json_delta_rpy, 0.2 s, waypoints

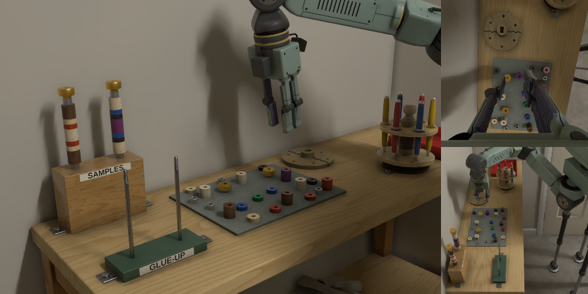R 641 -190 130, -7 -19 -98, -94 35 0, 35. Camera 314 702 374, 44 -85 -30, -89 -45 -2

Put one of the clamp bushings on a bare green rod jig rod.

{"arm": {"position": {"x": 39.0, "y": 37.0, "z": -1.0}, "rotation": {"roll": -3.7, "pitch": 0.9, "yaw": 24.0}, "grip": 0.16}}
